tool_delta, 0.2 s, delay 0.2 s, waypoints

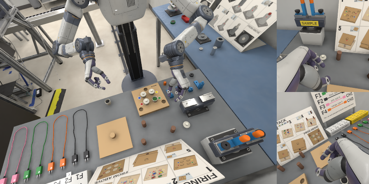R -225 469 355, 71 59 -39, -49 0 -87, 12, tips 15 28 125, 15 66 126, 7 43 74, -10 41 66, -21 39 60. L 99 550 308, -38 85 -37, -69 1 72, 14, tips 15 -27 125, 15 -67 126, 6 -44 74, -10 -41 66, -21 -39 60. Base. Camera 665, -11 84 53, 99 13 0

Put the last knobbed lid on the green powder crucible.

R500501500501500500500t500500500i500501500m500500499r500500498l499500499 L495405497499483502499t500502499i500500499m500501500r500500499l500500500 B500500500
